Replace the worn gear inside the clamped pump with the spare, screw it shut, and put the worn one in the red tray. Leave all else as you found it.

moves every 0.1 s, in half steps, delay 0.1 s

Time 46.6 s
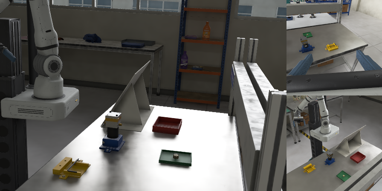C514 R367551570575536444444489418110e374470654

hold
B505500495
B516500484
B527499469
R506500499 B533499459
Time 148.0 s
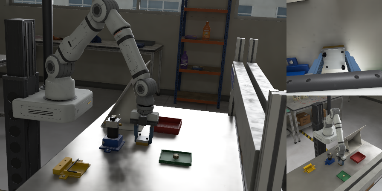C514 R507632582500600500598500480050e459501617

hold
hold
R498498499
R498488499
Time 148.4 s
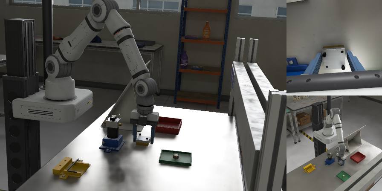C514 R507632582500600500598500480062e459501617

R500476500
R499466502
R499458502
R496440499
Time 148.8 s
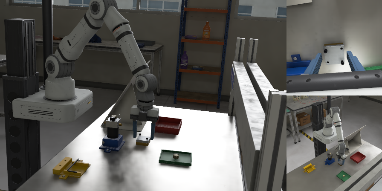C514 R506627582500600500598500480062e457498618

R492422497500502500500
R480410493
R468408490500502500500
R453416484
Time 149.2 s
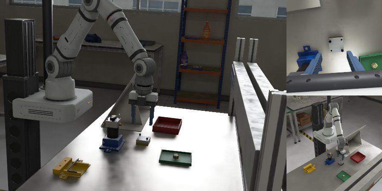C514 R503609581500600500598500479062e449490623

R439426479500502500500
R424442473502504501500
R416458470
R418478471499502502500
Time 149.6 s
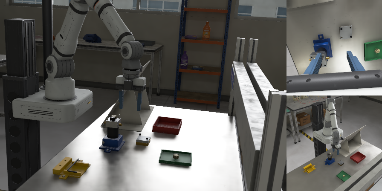C514 R489594575501600500597499476062e435482628

R429496476499502502500
R453518484
R476532488
R492524494
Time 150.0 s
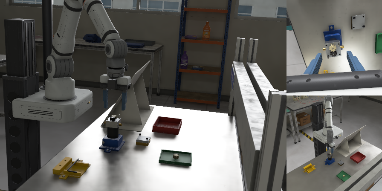C514 R476595571500600500597500476062e428479628

R497508500500502500500
hold
hold
R501500498500500500464
R500504497500504500500
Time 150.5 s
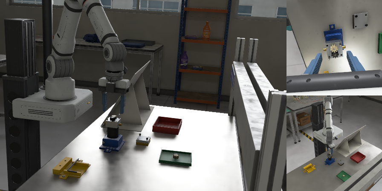C514 R476597570500600500597500475062e429480626

R499508494500510500500
R499510494500512500500
R497508493500510500500
R498508496500508500500
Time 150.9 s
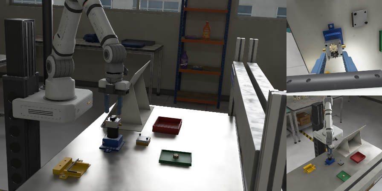C514 R476599569500600500595500469036e429480625

R500508497
R500508500
R500508500
R500508500
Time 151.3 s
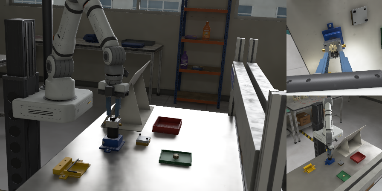C514 R475601569500600500594500466026e430481624

R500508500
R500508500
R500508500
hold
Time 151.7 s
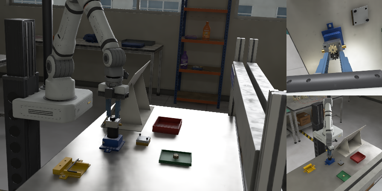C514 R475603569500600500594500466026e431482623

R500502500
hold
hold
R500500500500500500474
hold
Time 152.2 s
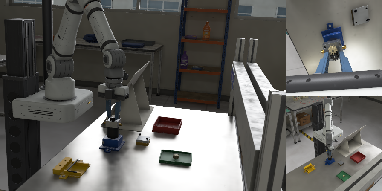C514 R475603569500600500594500466026e431482623

hold
hold
hold
R499492502
R499484502
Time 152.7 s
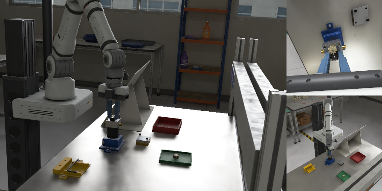C514 R476603569500600500594500466020e431482623

R497474500
R500468500
R508464496
R520466489
